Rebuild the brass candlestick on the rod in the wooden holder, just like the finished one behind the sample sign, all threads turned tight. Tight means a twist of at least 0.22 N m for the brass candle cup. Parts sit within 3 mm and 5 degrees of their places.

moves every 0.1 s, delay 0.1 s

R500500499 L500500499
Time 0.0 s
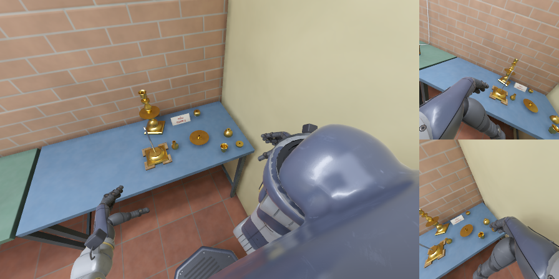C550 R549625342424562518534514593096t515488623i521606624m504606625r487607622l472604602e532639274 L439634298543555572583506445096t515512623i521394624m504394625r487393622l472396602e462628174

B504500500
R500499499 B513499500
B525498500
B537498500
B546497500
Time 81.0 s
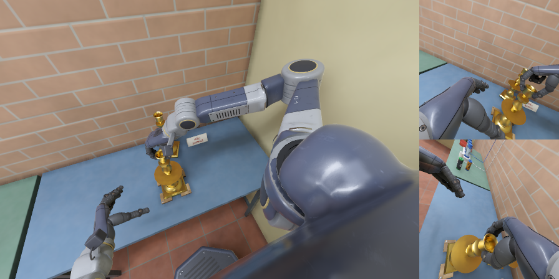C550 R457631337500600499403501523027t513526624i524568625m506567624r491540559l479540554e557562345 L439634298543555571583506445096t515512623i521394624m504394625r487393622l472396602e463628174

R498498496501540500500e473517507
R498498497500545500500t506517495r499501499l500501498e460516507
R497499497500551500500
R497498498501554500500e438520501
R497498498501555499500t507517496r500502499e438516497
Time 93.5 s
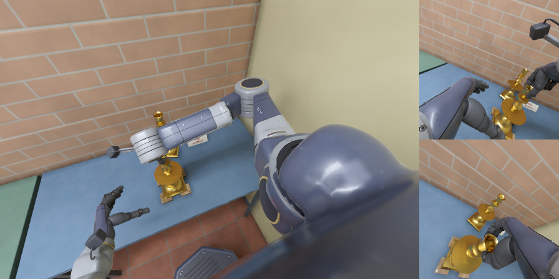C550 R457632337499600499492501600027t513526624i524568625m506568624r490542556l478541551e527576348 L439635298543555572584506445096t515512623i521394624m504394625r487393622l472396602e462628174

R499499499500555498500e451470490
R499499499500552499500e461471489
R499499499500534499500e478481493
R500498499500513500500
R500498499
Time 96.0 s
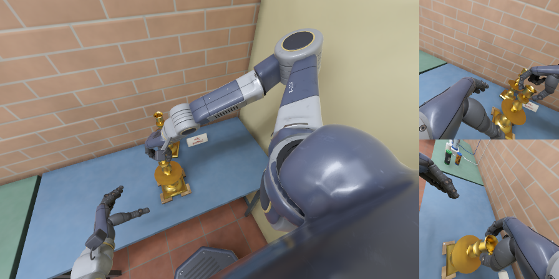C550 R457632336501600500404501526037t515521624i523573625m507573625r490540566l479539558e551547345 L439635298543555571583506445096t515512623i521394624m504394625r487393622l472396602e462628174

R500499500500474501500e510523501
R500500499500474500500e512543502
R500499498500474500500e508551501
R500499499500467500500e498559499
R500500499500458500500e484557499
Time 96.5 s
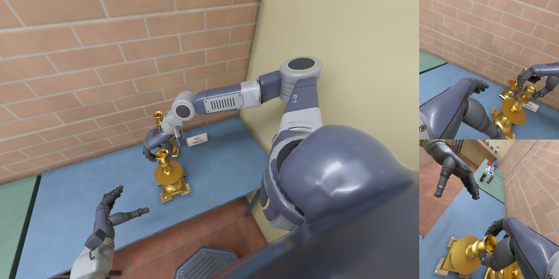C550 R456631336500600500402500479037t515521624i523573625m507573625r490540566l479539559e557563346 L439634298543555572583506445096t515512623i521394624m504394625r487393622l472396602e463628174

R500501498500451500500
R500500499501447500500
R499499499501458500500e461497506
R499499498500480500500
hold
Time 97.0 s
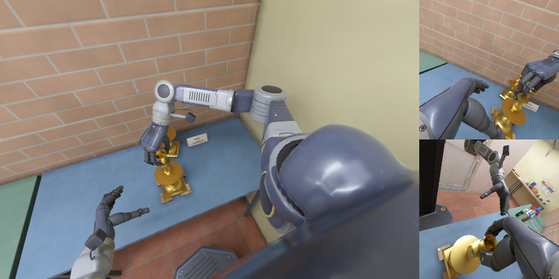C550 R457631336499600499454499411037t515521624i523573625m507573625r490540566l479539559e540579347 L440634298543555572584506445096t515512623i521394624m504394625r487393622l472396602e463628174

hold
R502499499501500499500
R501500499501501499500t500508500i500492500m500492500
R499500499500504500500t500511500i500489500m500489500
R500500499500509500500t500501500i500501500m500501500
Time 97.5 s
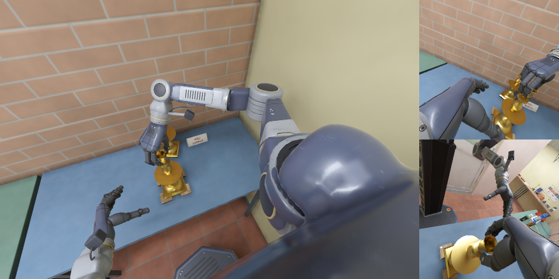C550 R457631336500600500455500411035t515522624i524571625m507572625r490540566l479539559e540578347 L439634298543555572583506445096t515512623i521394624m504394625r487393622l472396602e463628174

R500500499500514500500t500505498i500502499m500502499r500500499l500500499
R500500499500526500500t501513497i499499499m499499498r500500497l501500497e523500497
R500500498501542500500t502516496i499494498m499495498
R501499497501547500500r500500497l501501497e536489494
R501498496500542501500t504515496i499491498m500494498r500500497l501501497e525475497
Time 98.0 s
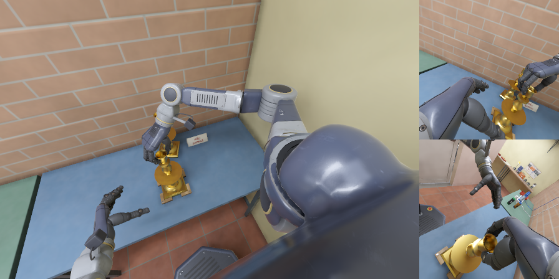C550 R457632337501600500421501438028t513526624i524569625m506568624r490540564l479539557e551578345 L440634298543555571583506445096t515512623i521394624m504394625r487393622l472396602e463628173

R500499497500538501500t505515497m500494499r500500497
R499499497500536500500r500500497l500500498
R499498496500533500500r500500497l500500498e499471503
R500499496500531501500e495482503
R499499496500532501500e492499503
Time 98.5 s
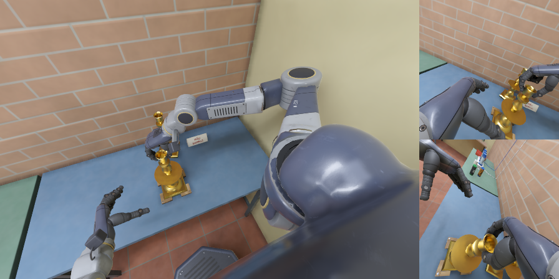C550 R457632337501600500400501506027t512526624i524569625m506567624r491540560l479540553e558565345 L439635298543555571583506445096t515512623i521394624m504394625r487393622l472396602e463628174

R499499496500536500500t506515496r499501498l500501499e485510504 Le500504502
R499499496500540500500e477515506
R498499496500544500500e465518507
R497499497501550500500e451520507
R497499497501554500500t506515496r500501499l500501499
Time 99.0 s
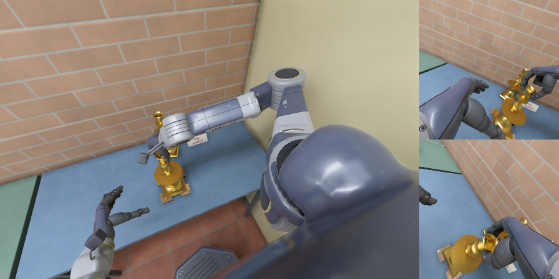C550 R457632337500600499428501570027t512526624i524569625m506567625r490541557l479541552e549569347 L439634298543555572584506445096t515512623i521394624m504394625r487393622l472396602e462628174

R497499498501555500500e439520498
R497499498501555499500e440508495
R497499498501554499500e442487493
R498499498501554499500t507516496r500502499e449472492
R498499499500555499500e457468490
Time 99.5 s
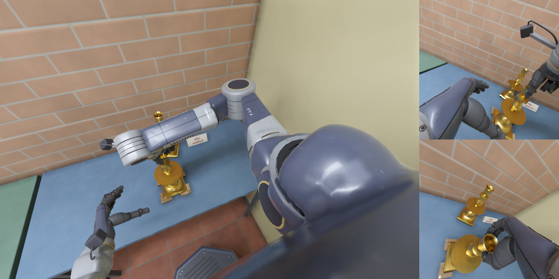C550 R457632337500600499532501595027t512526624i524569625m506567625r490542556l478542551e513570346 L439634298543555572584506445096t515512623i521394624m504394625r487393622l472396602e463628174

R498498500500545500500e470475491
R498498500501523500500
hold
R498499500500501500500
hold
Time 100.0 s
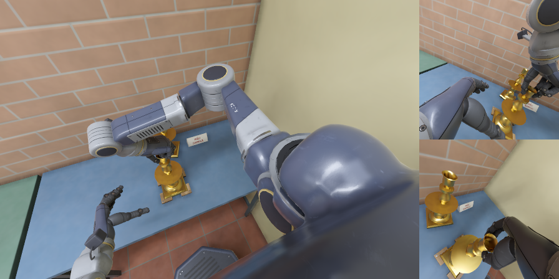C550 R457632336500600500575500566027t513526624i524569625m506567625r490543556l478542551e506564344 L439634298543555572584506445096t515512623i521394624m504394625r487393622l472396602e463628174

hold
R498498500500497501500t504508499i499495499m500497499e500494500
R499498500500494501500t500501500i500499500m500499500e500489500
R499499500500488500500t500498500i500501500m500501500e500482500 Le499501500
R498499500501481500500t500497500i500502500m500503500e501476499
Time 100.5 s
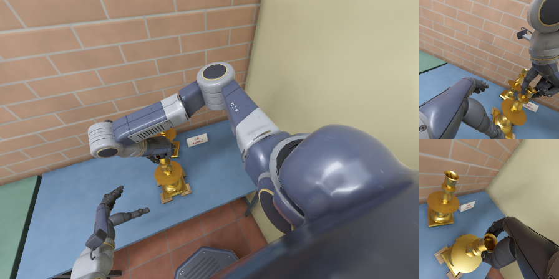C550 R457633336500600499572500569028t514526624i523570625m506568625r490543556l478542551e506563344 L439635298543555572583506445096t515512623i521394624m504394625r487393622l472396602e463628174

R499499500500467500500t500497500i500503500m500503500e510471501
R500498500500453500500
R502499499500447500500i500500499
R502499499500446501500i500499500
R501499499500446501500e549484506
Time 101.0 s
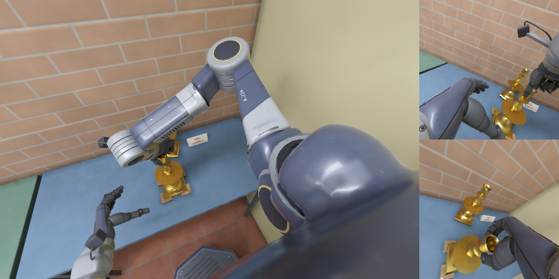C550 R457632337500600500510500599035t513522624i523573625m505572625r490543556l478542551e516550345 L440635298543555572583506445096t515512623i521394624m504394625r487393622l472396602e463628174

R501499499500446500500t501499500m500501500r500498502l500499502
R501499499500450500500r500499504l500499503e549486498
R501499499500455501500t501498500i500501500r500499503l501497504e546497497
R500499500500461501500t501499500m501501500r500499506l501499505e543510499
R500499501499468501500l500499503e531512498
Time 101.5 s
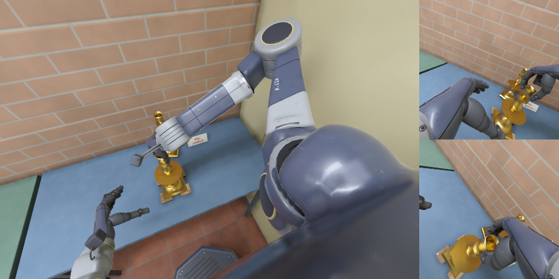C550 R457632336501600500423501564036t514521624i523573625m506572625r490542559l478540553e541543346 L439634298543555572583506445096t515512623i521394624m504394625r487393622l472396602e463628174

R500500501499473500500r500499505l500499503e521508498
R500500500500474500500r500499503l500500502e516507499
R500499499500474501500r500500502e511507499
R500499499500475501500l501500502
R500499500501475500500r500500501e510526501
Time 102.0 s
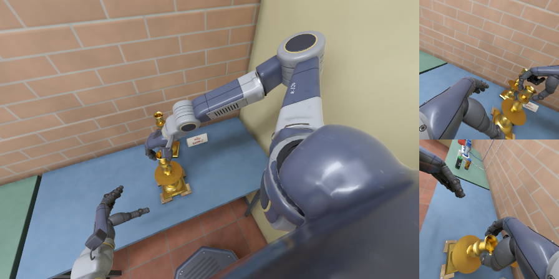C550 R457632336501600500401501515037t515521624i524573625m506573625r490540565l478539558e553548345 L439635298543555572583506445096t515512623i521394624m504394625r487393622l472396602e463628174

R499499499500474500500e511546502
R500500499500473500500e507554501 Le500499501
R500499499500465500500e497562499
R501500498500456500500e479552500
R501501498500450500500
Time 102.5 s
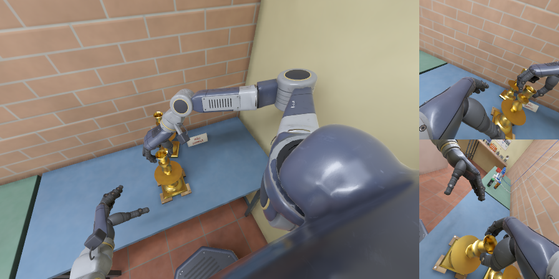C550 R456632336500600500411500454038t515521624i524573625m507573625r490540566l479538560e553577345 L439635298543555571583506445096t515512623i521394624m504394625r487393622l472396602e462628174

R500500499501448500500
R499499498500462500500
R499499498500484500500
hold
hold
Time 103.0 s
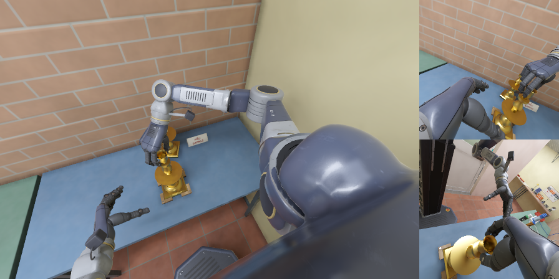C550 R457632336499600499455499411038t515520624i524573625m507573625r490540566l479538560e541580347 L440635298543555572584506445096t515512623i521394624m504394625r487393622l472396602e463628174

hold
hold
R500500500501503499500t500505500i500494500m500494500e501496501
R500500499501506499500t500509500i500491500m500492500e506497500
R501499499500512500500t501505499i500498499m500498499r500500499l500501499
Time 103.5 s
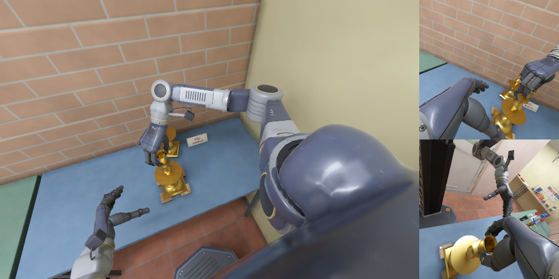C550 R457632336500600500453500412036t515521624i524572626m507572625r490540566l479538560e540579347 L440634298543555571583506445096t515512623i521394624m504394625r487393622l472396602e463628174

R501499498500519500500t501509498i500499499m500499499r500500497l500501498
R500500498500533500500t502515496i499497498m499496497l501500497e529498496
R500499498500546500500i499495499r500500497l501500497
R500498498500545501500t503516497i499492499m500494499r500500497e531480496
R500499498500540501500m500494499r500500497l500500498
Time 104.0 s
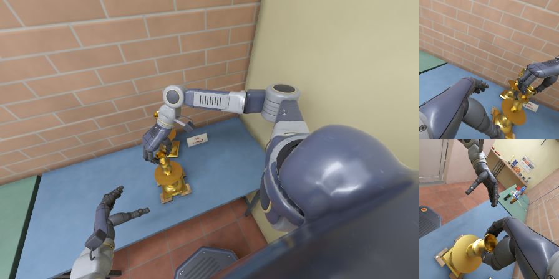C550 R457632336501600500416501446028t513525623i523569625m506568624r490540563l479539557e553578345 L440634298543555571583506445096t515512623i521394624m504394625r487393622l472396602e463628173

R500499498500537500500i499492498r500500497l500500498
R499499498500534500500t504515496i499491498m500493498r500500497l500500498e502467502
R499500497501531500500l500501498
R500500497501530500500t504516496i499492498r500501497l500501498
R500500497500532500500
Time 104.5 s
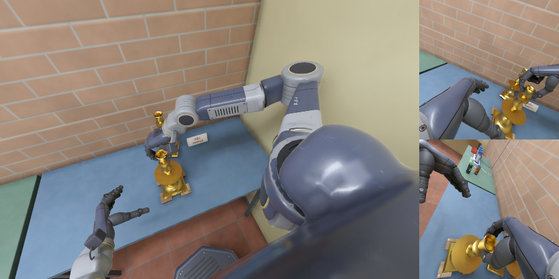C550 R457631337501600500401501511027t513525624i524568625m506567625r491540559l479539553e558562345 L439634298543555572583506445096t515512623i521394624m504394625r487393622l472396602e463628174

R499500497500537500500
R499499497501542500500t505516496r499501499l500501499
R499499498501547500500e460520507
R499499498500551500500
R498499498500554500500r500502499l500501499e440518501
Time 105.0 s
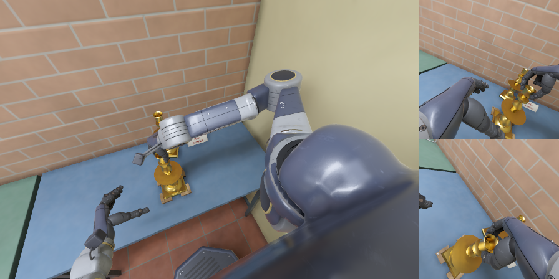C550 R457632336500600499434500575027t513526624i524568625m506567625r490541557l478541551e546570347 L439634298543555572583506445096t515512623i521394624m504394625r487393622l472396602e462628174

R498499498501555499500e437517496
R499500498501555498500e440501494
R499500498500555498500e445480493
R499500498500555499500e452472491
R499499498500553499500e459470489
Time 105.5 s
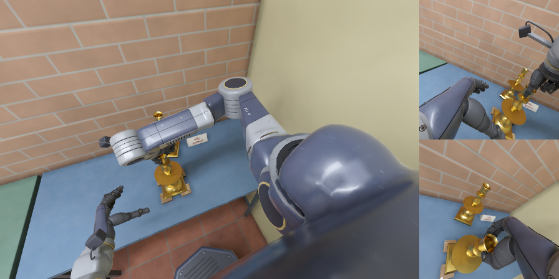C550 R457632337500600499531501595027t514526624i524568625m506567625r490543556l478542551e516573346 L439635298543555572584506445096t515512623i521394624m504394625r487393622l472396602e463628174

R499499499500536499500e475479492
R499499499500515499500
hold
hold
R499499499500497500500t504513497m500494498e500495500
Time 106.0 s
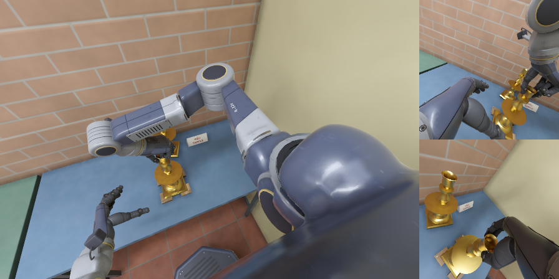C550 R457632336500600500575500566027t514526624i524568625m506568625r490543556l478542551e506564343 L439634298543555572584506445096t515512623i521394624m504394625r487393622l472396602e463628174

R499499499500493500500t502505499i499497499m500497499e500491500
R499499499500488500500t500499500i500501500m500501500e501484500
R499499499500481500500t499498500i500502500m500502500e503476500
R499499500500467500500t499497500i500502500m500503500e510471501
R500499500500454500500t499497500i500503500m500503500
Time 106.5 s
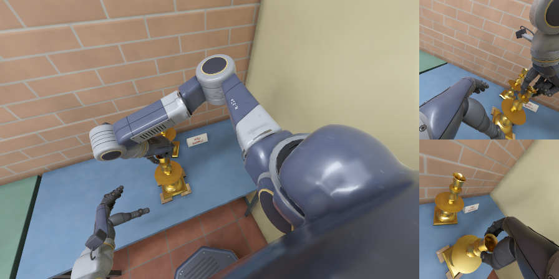C550 R457632336500600500562500578031t515525624i524570625m506570625r490543556l478542551e506558343 L439635298543555572583506445096t515512623i521394624m504394625r487393622l472396602e463628174

R502499499500449500500i500502500
R502499499500449500500
R501499499500449500500t500499500r500499502l500499501e544486506
R501499499500449500500t501499500r500497504l501497503e549483503
R501499499500451500500r500499505l500499504e548484499
